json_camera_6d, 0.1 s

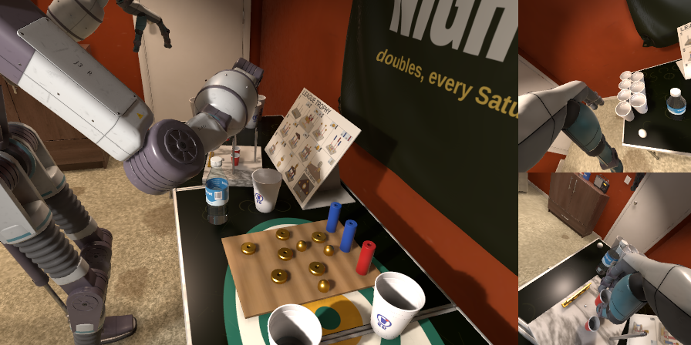R -117 -149 1130, -5 84 53, -41 -51 76, 22, tips 21 36 153, 34 78 155, 9 79 154. L -429 -511 1286, -4 84 54, -69 37 -62, 119, tips 21 14 152, 30 -130 154, 6 -130 154. Base. Camera 624, 5 -85 -52
{"right": {"position": [-0.117, -0.149, 1.130], "rotation": [-0.911, 0.177, -0.373, -0.410, -0.506, 0.759], "gripper": 0.022, "thumb": [0.021, 0.036, 0.153], "index": [0.034, 0.078, 0.155], "middle": [0.009, 0.079, 0.154]}, "left": {"position": [-0.429, -0.511, 1.286], "rotation": [0.722, 0.395, -0.568, -0.691, 0.369, -0.621], "gripper": 0.119, "thumb": [0.021, 0.014, 0.152], "index": [0.030, -0.130, 0.154], "middle": [0.006, -0.130, 0.154]}, "base": [0.000, 0.000, 0.000]}

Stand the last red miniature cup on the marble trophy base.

{"right": {"position": [-0.131, -0.123, 1.158], "rotation": [-0.909, 0.180, -0.375, -0.412, -0.510, 0.755], "gripper": 0.007, "thumb": [0.022, 0.044, 0.151], "index": [0.033, 0.074, 0.154], "middle": [0.009, 0.075, 0.153]}, "left": {"position": [-0.428, -0.511, 1.286], "rotation": [0.720, 0.395, -0.570, -0.693, 0.367, -0.621], "gripper": 0.119, "thumb": [0.021, 0.014, 0.152], "index": [0.030, -0.130, 0.154], "middle": [0.006, -0.130, 0.154]}, "base": [0.000, 0.000, 0.000]}
